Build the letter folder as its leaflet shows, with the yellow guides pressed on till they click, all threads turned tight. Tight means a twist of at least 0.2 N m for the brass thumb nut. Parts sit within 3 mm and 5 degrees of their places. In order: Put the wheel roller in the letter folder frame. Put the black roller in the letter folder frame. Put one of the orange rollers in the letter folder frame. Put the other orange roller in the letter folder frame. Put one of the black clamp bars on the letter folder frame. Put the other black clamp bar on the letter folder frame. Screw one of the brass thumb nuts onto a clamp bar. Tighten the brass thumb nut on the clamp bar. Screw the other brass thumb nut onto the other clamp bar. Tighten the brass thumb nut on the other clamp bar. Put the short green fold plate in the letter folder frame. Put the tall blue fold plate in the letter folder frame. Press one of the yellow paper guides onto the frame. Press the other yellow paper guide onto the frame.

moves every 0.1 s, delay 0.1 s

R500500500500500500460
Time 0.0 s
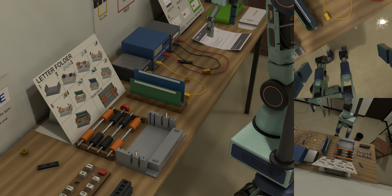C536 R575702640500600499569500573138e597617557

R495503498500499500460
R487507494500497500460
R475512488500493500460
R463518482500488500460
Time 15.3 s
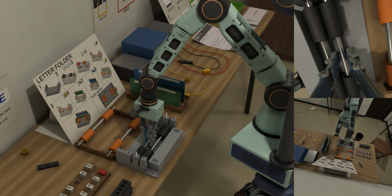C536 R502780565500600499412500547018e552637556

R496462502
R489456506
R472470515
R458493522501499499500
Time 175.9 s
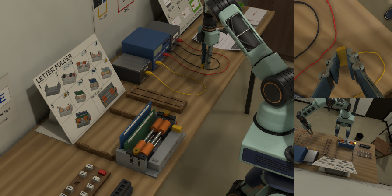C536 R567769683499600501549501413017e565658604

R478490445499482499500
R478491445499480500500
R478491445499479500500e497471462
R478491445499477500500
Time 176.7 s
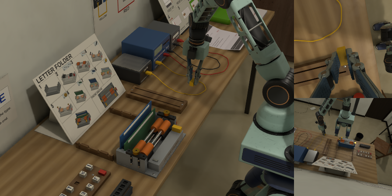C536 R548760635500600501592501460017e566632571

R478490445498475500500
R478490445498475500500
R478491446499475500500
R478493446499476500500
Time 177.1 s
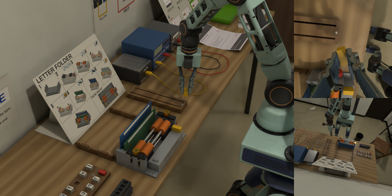C536 R538756610499600500600501498017e573624558

R478495446499476499500
R478497445499476499500
R477499445499476500500
R478500444499476500500
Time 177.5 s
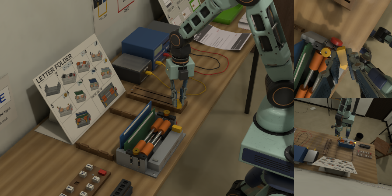C536 R529755586500600500594500535017e577621549

R477501444499477500500
R478501445499478501500
R478501445499479501500
R478500446499481500500
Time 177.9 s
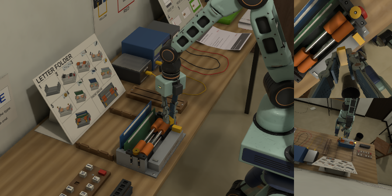C536 R519755562500600500577500564017e576621542

R478502446499482500500
R479508448499482500500
R481516452499483500500e480511482
R486525467499486501500
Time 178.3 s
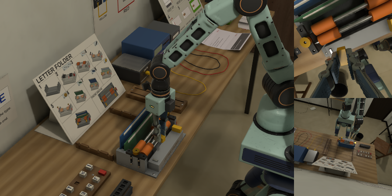C536 R510759539502600499556500583017e569625535

R492530482500489501500
R497525495499493501500
R500517499499496501500
R501508501
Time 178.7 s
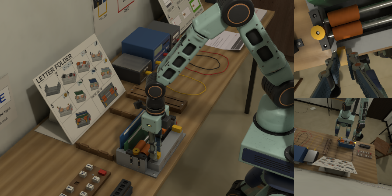C536 R508769534501600499546500589017e562629533

hold
hold
R500504501
R499509502499499499500
R499511502
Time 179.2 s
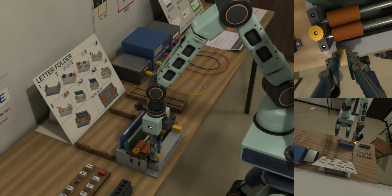C536 R508771535501600499546501589017e559631534

R500511501
R500509500
R500509500
R500509500500500500500
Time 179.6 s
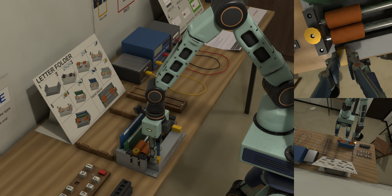C536 R508774535501600498545501589017e558632534

hold
hold
R500506500
R500503500
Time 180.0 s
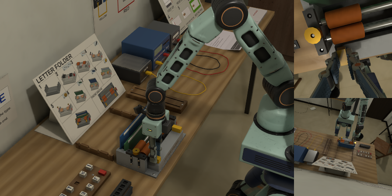C536 R508774535501600499545501589017e558632534

R500500500
R500498500
R500497500
hold
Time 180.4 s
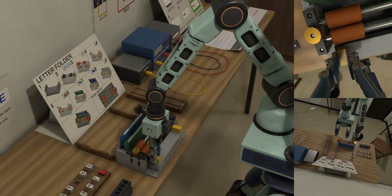C536 R508774535501600499545501589017e558632534

hold
R500497500500500500521
hold
hold
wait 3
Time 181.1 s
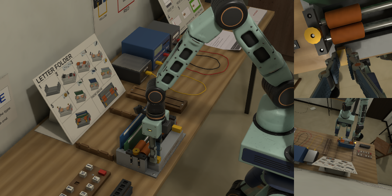C536 R508773535500600499545501589023e558631534

hold
hold
hold
hold
R500489500500500500522
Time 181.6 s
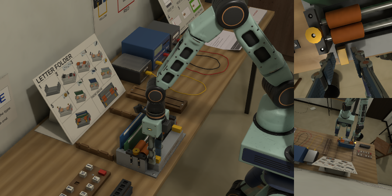C536 R508773535501600499545501589038e559631534

R500475500
R501459500
R501450500
R500450500500500499500
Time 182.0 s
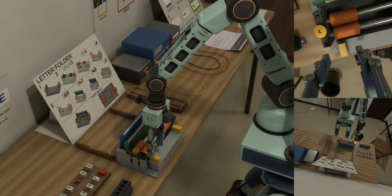C536 R508757535500600499545501589060e570624535

R500457500
R499470500
R500481500
R500492500
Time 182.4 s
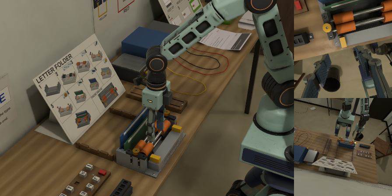C536 R508742535501600499545501589060e578620536

R500498500
hold
hold
hold
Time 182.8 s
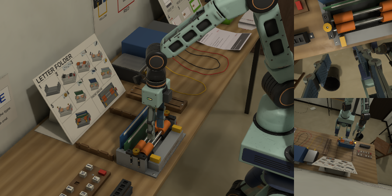C536 R508742535501600499545501589060e579620536

hold
hold
hold
hold
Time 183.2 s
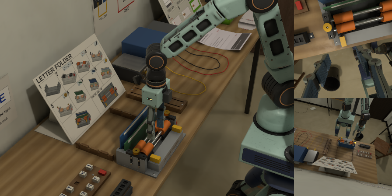C536 R508742535501600499545501589060e578620536

done
